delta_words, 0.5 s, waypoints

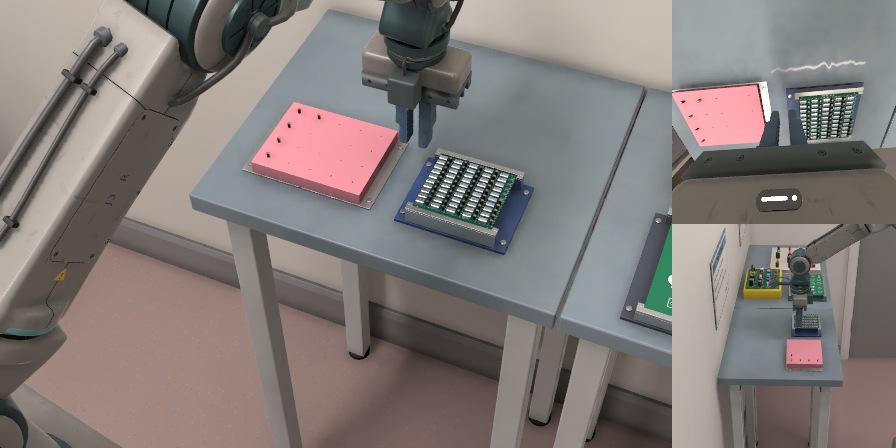R 50 785 812, 0 100 0, 90 0 -43, 13. Camera 1651, -4 76 65, 100 5 0

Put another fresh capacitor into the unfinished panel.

R left 101 down 8 away 79 tipaway 0
